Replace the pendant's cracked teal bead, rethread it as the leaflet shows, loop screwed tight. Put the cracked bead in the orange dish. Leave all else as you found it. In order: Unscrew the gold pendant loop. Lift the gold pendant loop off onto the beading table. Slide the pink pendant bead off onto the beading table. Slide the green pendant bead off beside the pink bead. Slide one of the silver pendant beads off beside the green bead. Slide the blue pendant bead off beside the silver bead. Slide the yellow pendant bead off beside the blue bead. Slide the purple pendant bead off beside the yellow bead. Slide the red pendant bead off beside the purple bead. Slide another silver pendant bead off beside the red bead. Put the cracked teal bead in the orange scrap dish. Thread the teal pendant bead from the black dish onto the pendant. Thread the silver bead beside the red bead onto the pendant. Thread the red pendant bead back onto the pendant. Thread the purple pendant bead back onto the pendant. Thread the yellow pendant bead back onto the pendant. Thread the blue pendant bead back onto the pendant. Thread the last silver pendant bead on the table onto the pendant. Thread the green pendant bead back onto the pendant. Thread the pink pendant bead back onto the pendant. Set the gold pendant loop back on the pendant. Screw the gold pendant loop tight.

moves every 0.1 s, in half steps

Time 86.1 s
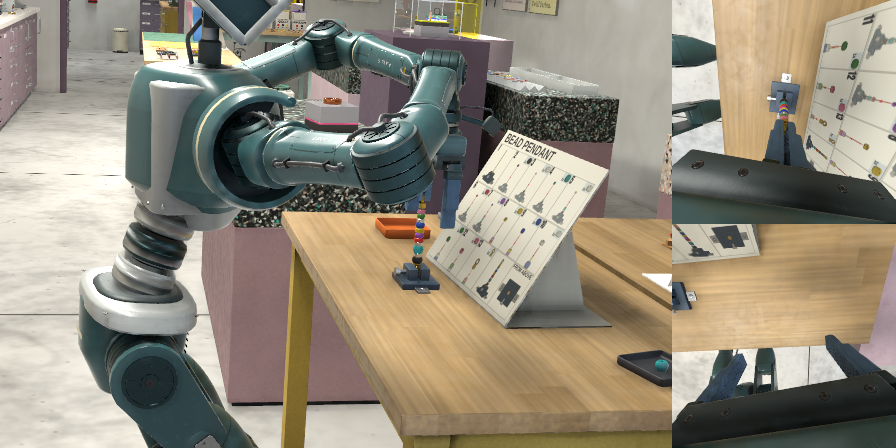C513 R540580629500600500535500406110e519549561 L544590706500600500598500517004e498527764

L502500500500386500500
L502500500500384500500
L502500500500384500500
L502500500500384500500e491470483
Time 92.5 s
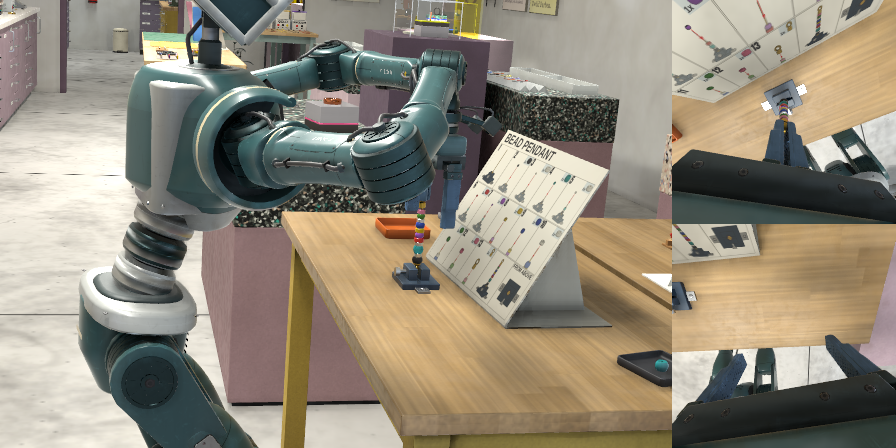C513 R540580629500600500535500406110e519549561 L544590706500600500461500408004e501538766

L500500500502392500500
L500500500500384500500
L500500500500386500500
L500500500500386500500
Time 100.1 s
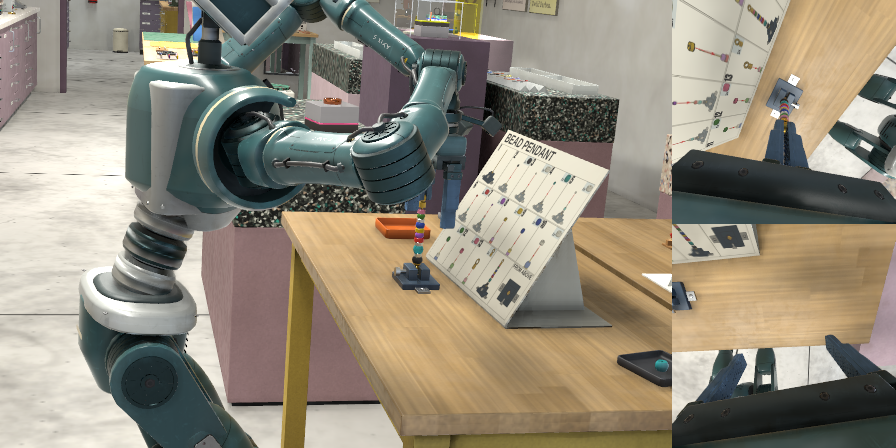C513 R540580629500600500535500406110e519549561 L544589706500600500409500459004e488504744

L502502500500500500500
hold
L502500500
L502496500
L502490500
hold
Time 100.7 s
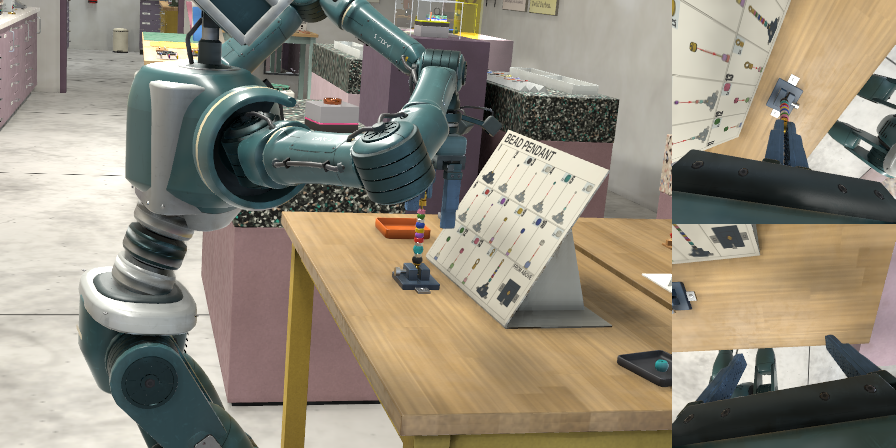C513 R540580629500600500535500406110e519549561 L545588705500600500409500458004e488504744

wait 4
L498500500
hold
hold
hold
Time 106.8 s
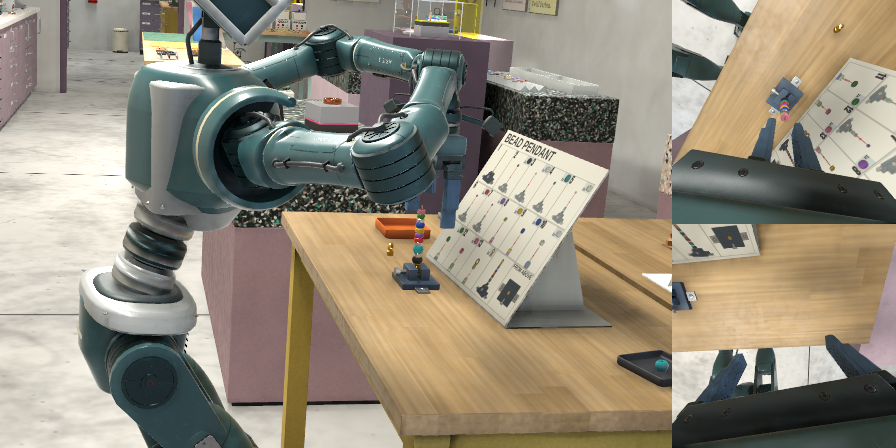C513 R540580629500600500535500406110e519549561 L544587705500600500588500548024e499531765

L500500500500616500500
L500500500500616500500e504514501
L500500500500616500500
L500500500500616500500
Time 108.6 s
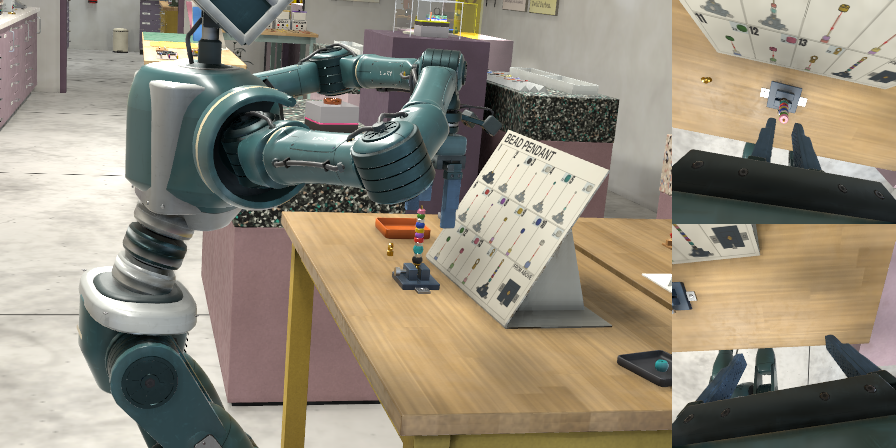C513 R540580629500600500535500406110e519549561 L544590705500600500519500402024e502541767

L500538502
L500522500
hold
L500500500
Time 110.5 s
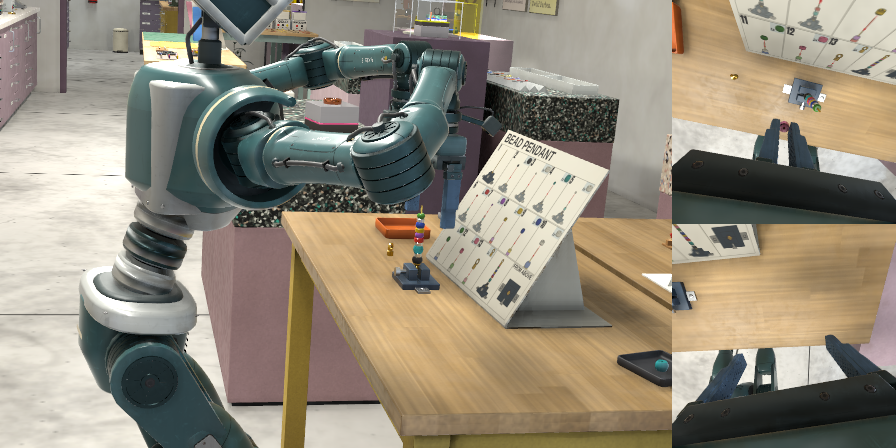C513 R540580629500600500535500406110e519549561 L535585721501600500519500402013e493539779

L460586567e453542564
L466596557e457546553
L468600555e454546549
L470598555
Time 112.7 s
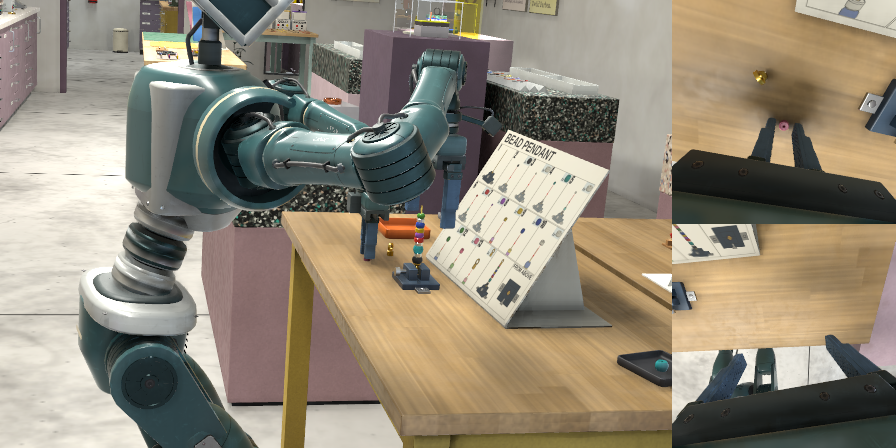C513 R540580629500600500535500406110e519549561 L524626741500600500519500402024e476560797

L511422482
L520412466
L528410454e541450468
L531412447
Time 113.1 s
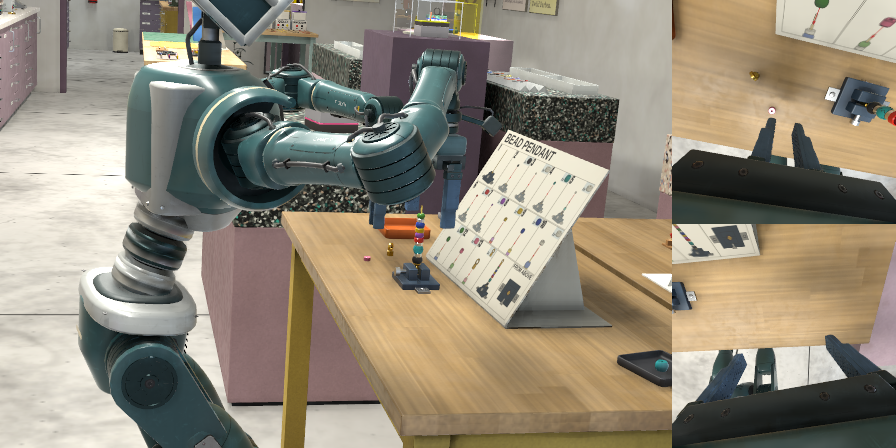C513 R540580629500600500535500406110e519549561 L527608734500600500519500402024e481552793

L530412445
L532414443
L534418443
L540432433
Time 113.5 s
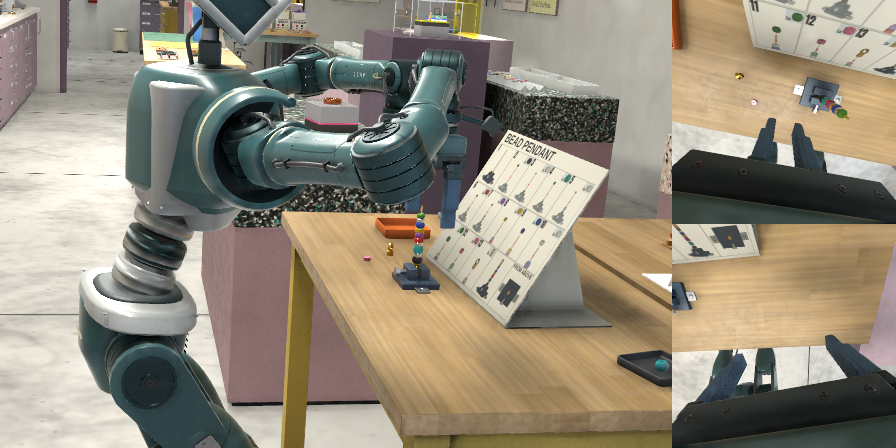C513 R540580629500600500535500406110e519549561 L534590723500600500519500402024e490543783

L546456422
L545496424
L539536436500502500500
L525562459
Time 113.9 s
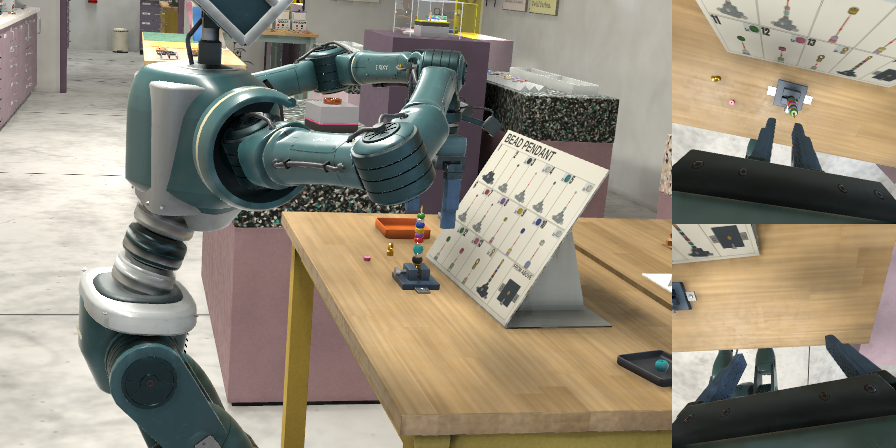C513 R540580629500600500535500406110e519549561 L543588708500600500518500402024e500541768

L511566484
L502548498e502514502
L498524502e499504504
hold
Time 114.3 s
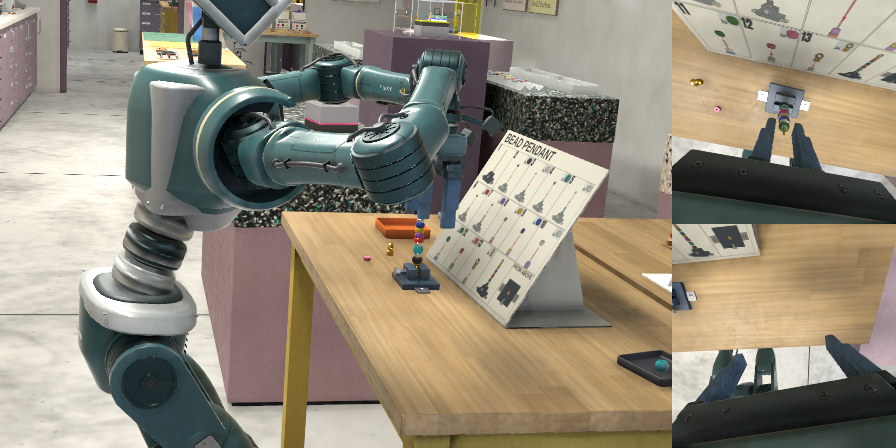C513 R540580629500600500535500406110e519549561 L544598706500600500518500402024e502545767

L500500500
L500500500500500500487
hold
hold
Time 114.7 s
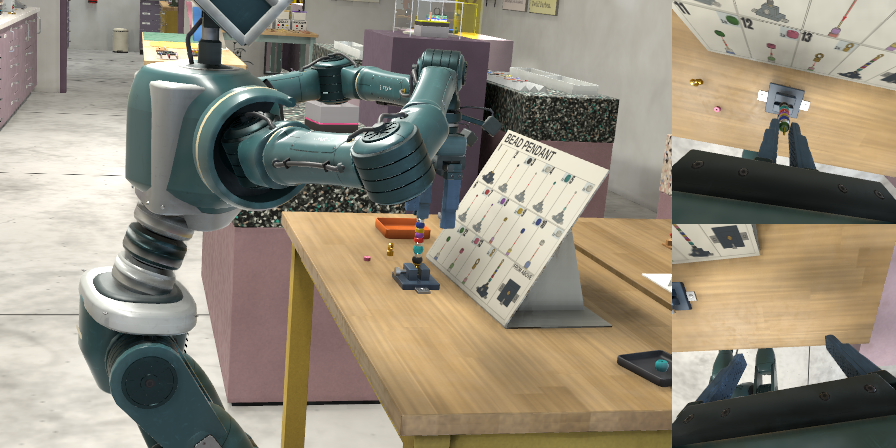C513 R540580629500600500535500406110e519549561 L544598706500600500518500402014e502545767

L500500500500500500495
hold
hold
L500488500
L500474500
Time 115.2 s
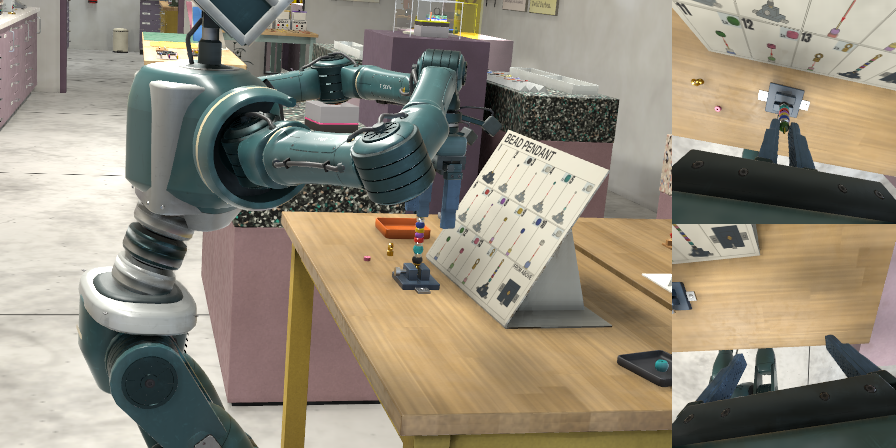C513 R540580629500600500535500406110e519549561 L544596706500600500518500402014e502545767

L500456500
L499444504
L492434522
L483438548
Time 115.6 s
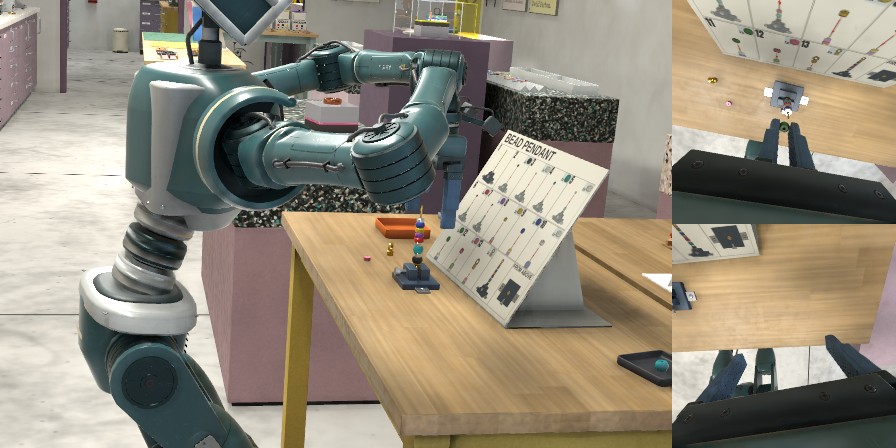C513 R540580629500600500535500406110e519549561 L543584709500600500518500402014e500539768

L471472575
L466516590
L469558583
L473584570
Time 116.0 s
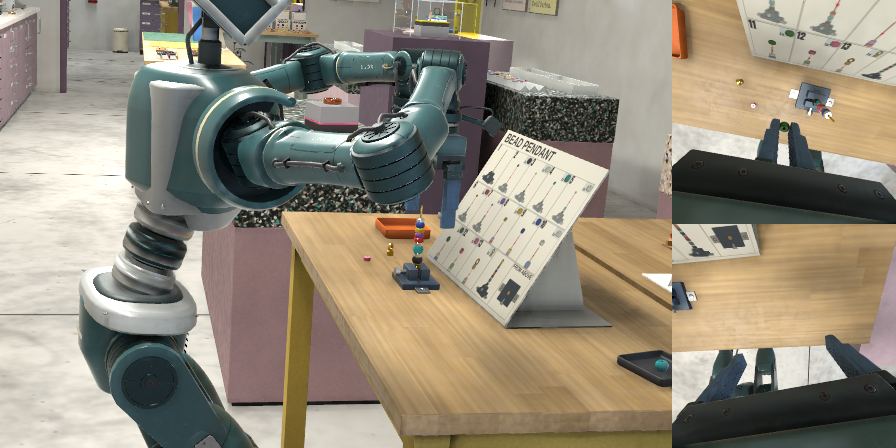C513 R540580630500600500535500406110e519549561 L537589725500600500518500402014e491542782

L477598559
L478602557e460546546
L480600555
L481598550
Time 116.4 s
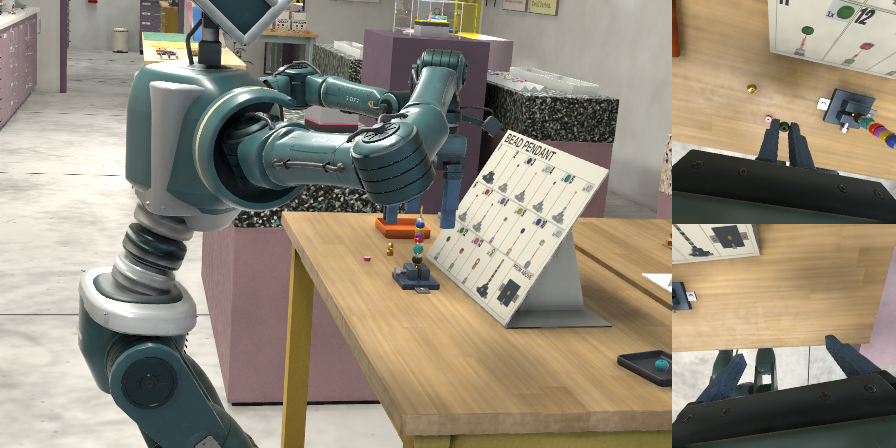C513 R540580629500600500535500406110e519549561 L532610737500600500518500402014e483552791

L485592539
L489580527
L494562513
L499546504
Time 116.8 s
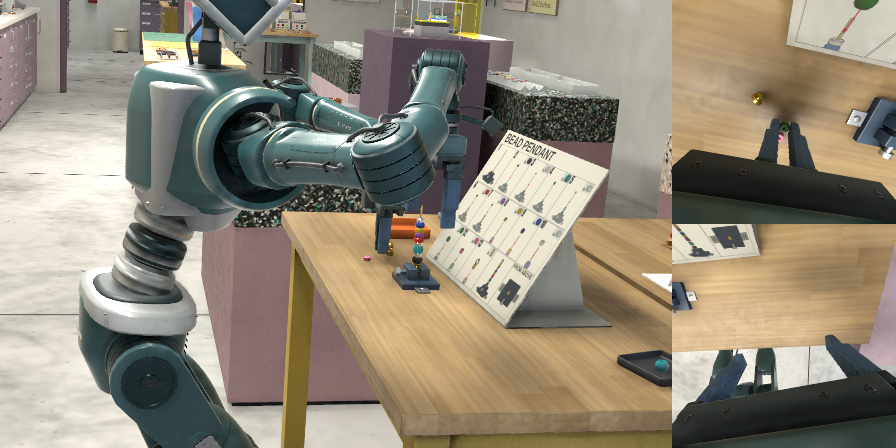C513 R540580629500600500535500406110e519549561 L530626742500600500518500402014e479560795

L502528502
L500514500
L500504500
hold
hold
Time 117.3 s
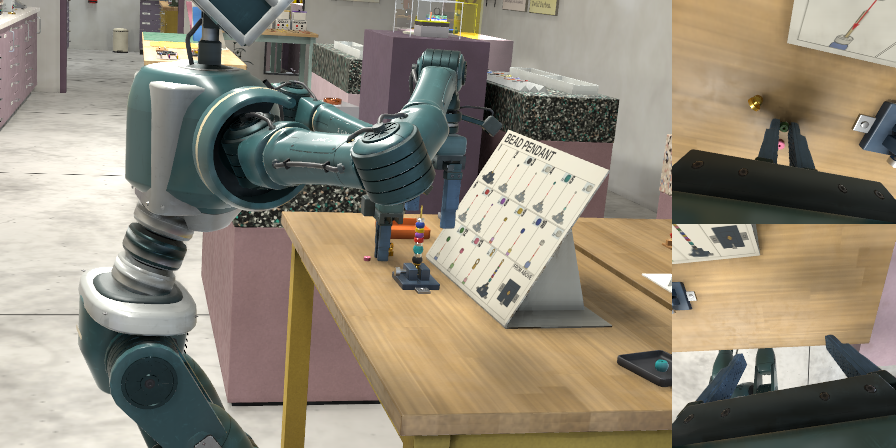C513 R540580629500600500535500406110e519549561 L530628742500600500518500402014e479562795

L500500498500498500511
hold
hold
L500500500
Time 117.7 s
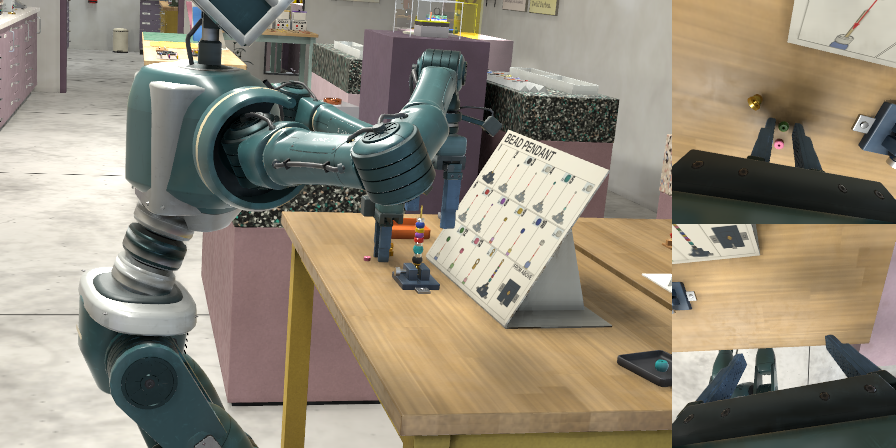C513 R540580629500600500535500406110e519549561 L530628742500600500519500402025e479562795

L500490500
L500470500
L503444493
L507422482
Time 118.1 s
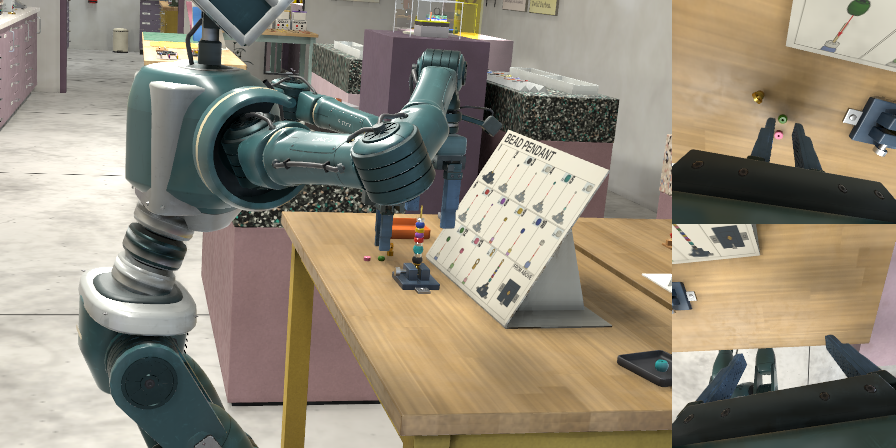C513 R540580629500600500535500406110e519549561 L531621741500600500519500402025e479560795

L514410467e521452484
L518408454
L521410447
L520410445
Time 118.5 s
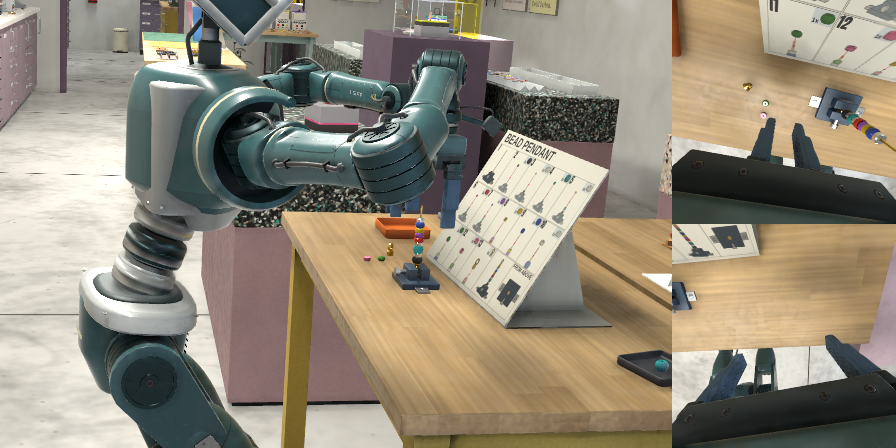C513 R540580629500600500535500406110e519549561 L534601731500600500519500402025e485550789

L522414443
L523416439
L527432430
L531458419
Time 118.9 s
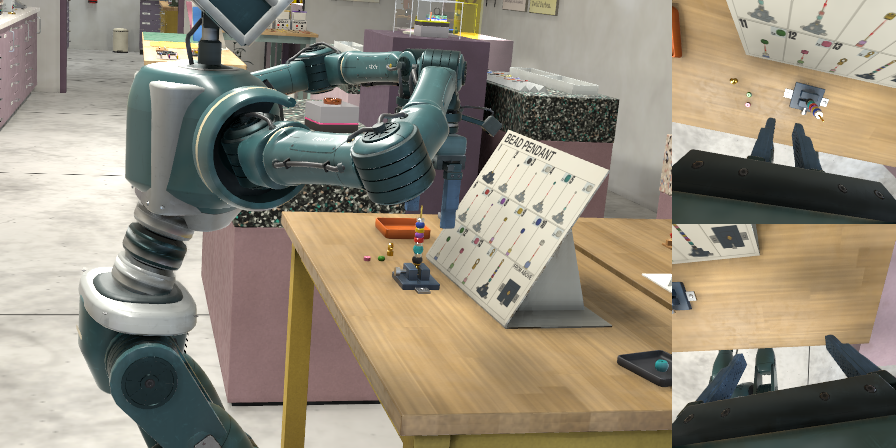C513 R540580629500600500535500406110e519549561 L540586718500600500519500402025e494541779

L531496419
L526536432e536504444
L516564458e523520469
L507574482
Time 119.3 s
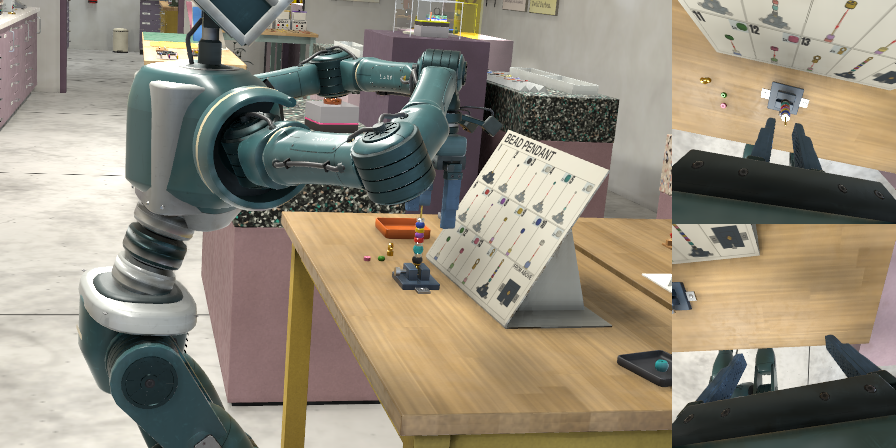C513 R540580629500600500535500406110e519549561 L544594706500600501519501402025e501542767

L501562496
L500530500
hold
hold
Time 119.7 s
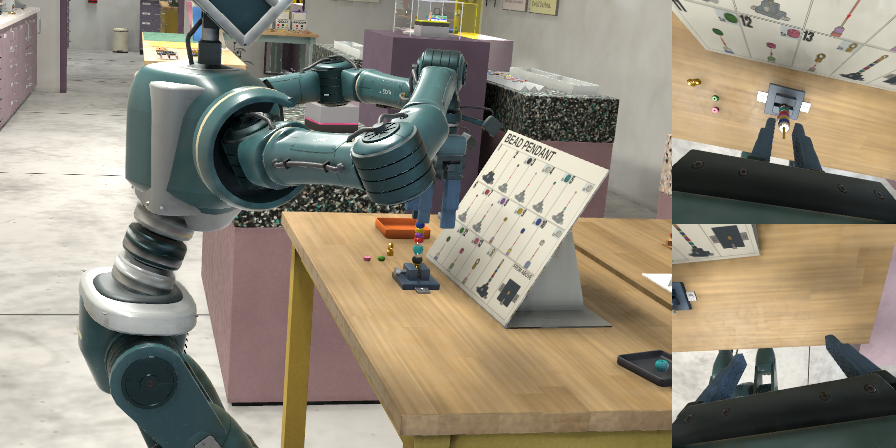C513 R540580629500600500535500406110e519549561 L544599706500600500519500402025e502546767

L500500500500502500485
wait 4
L500500500500500500496
hold
hold
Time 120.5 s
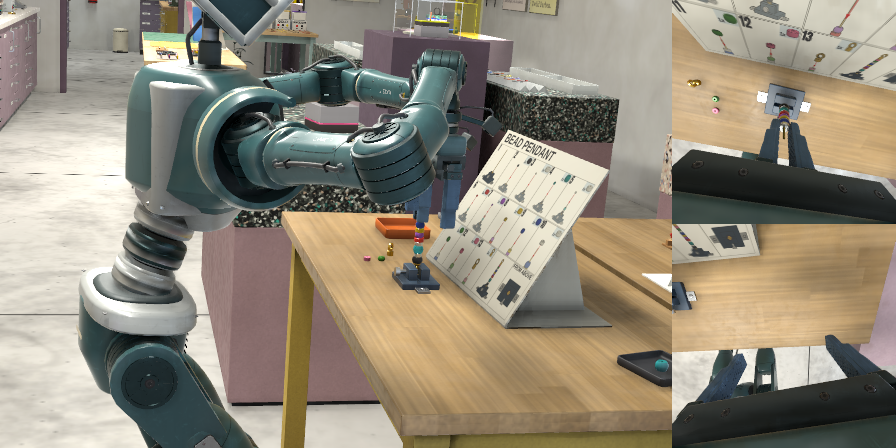C513 R540580629500600500535500406110e519549561 L544599706500600500518500402013e502546767

L500484500
L500466500
L500446500
L499436504
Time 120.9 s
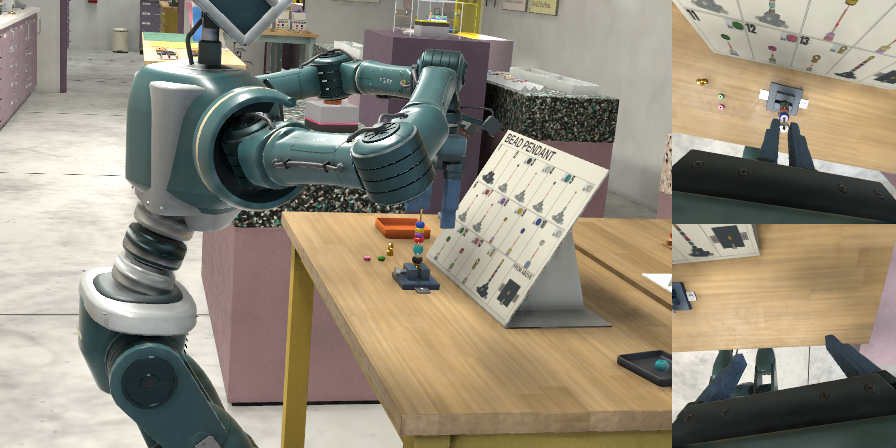C513 R540580629500600500535500406110e519549561 L544591706500600500518500402013e502543767

L496430523
L491436551
L486470578
L481514595
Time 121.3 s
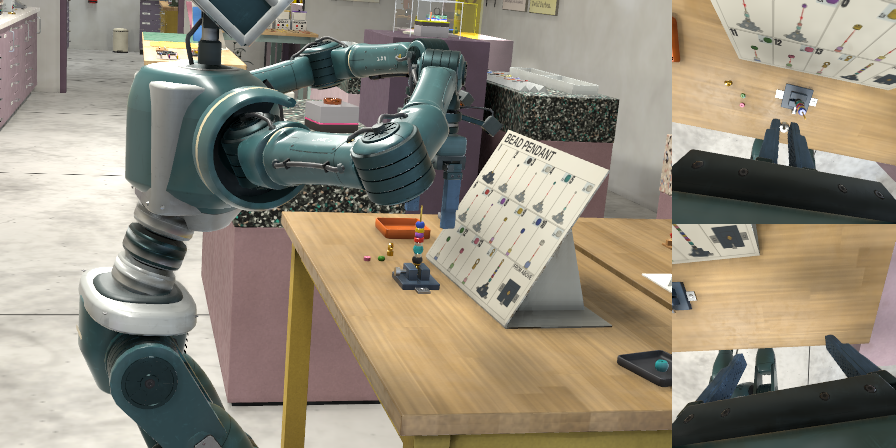C513 R540580629500600500535500406110e519549561 L542582718500600500518500402013e497538773

L484560587
L487586572
L489598559
L490600557e465544543
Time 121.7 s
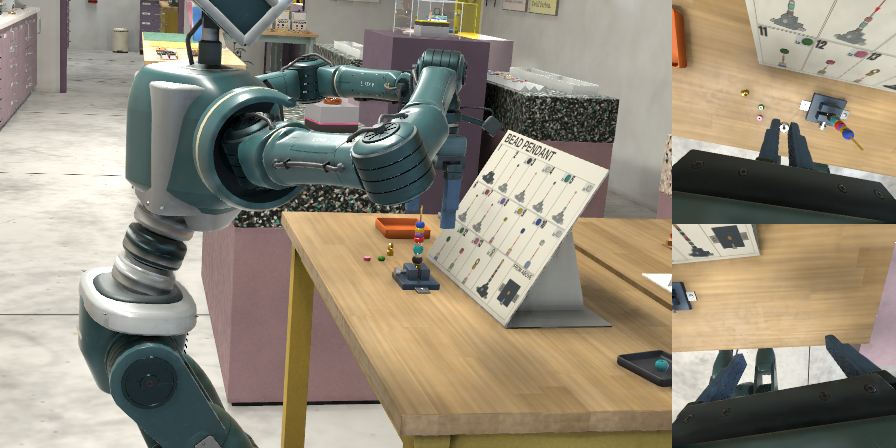C513 R540580629500600500535500406110e519549561 L539600732500600500518500402013e489548786

L490600557
L490598553
L491592540
L495580525
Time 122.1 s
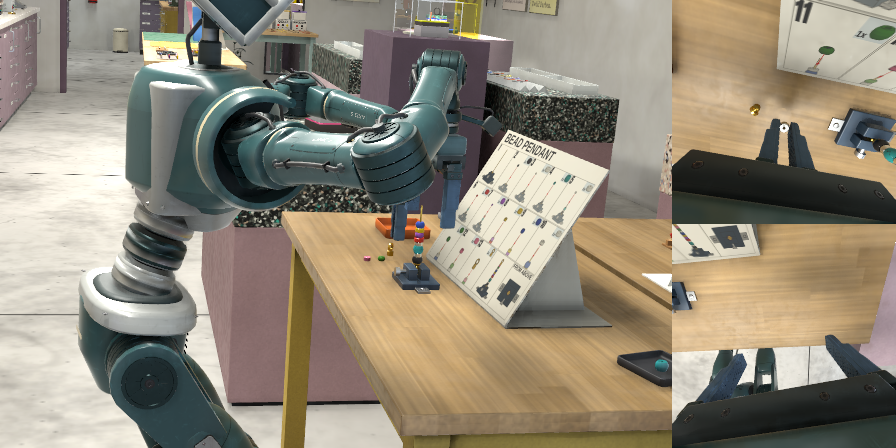C513 R540580629500600500535500406110e519549561 L537620742500600500518500402013e483557792

L498564513500498500500
L499546506
L500526502
L500514500
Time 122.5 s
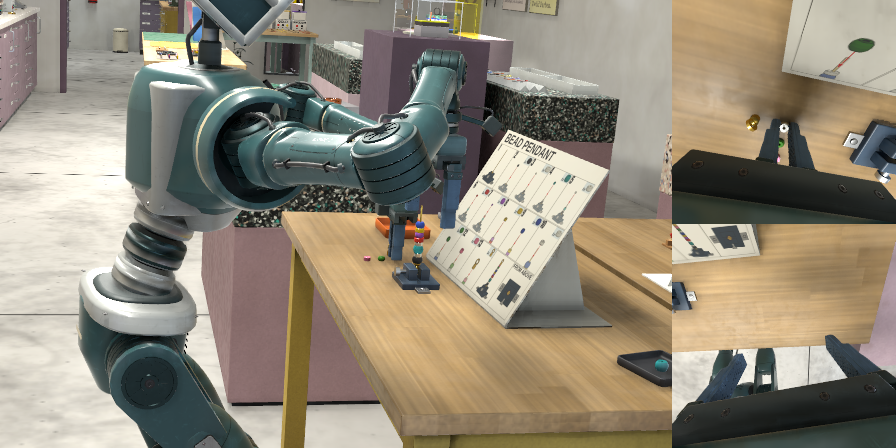C513 R540580629500600500535500406110e519549561 L537628743500600500519500402013e482562792

hold
hold
hold
L500500500500500500511
hold
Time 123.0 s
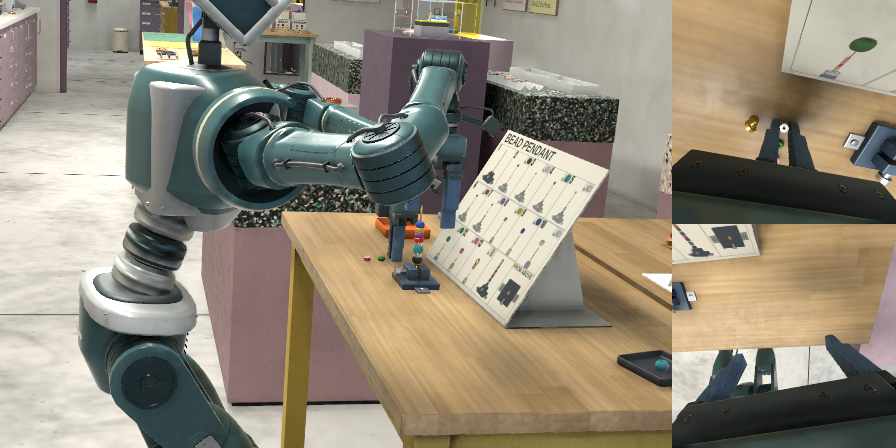C513 R540580629500600500535500406110e519549561 L537629743500600500519500402015e482562792

hold
hold
L500488500
L500468500
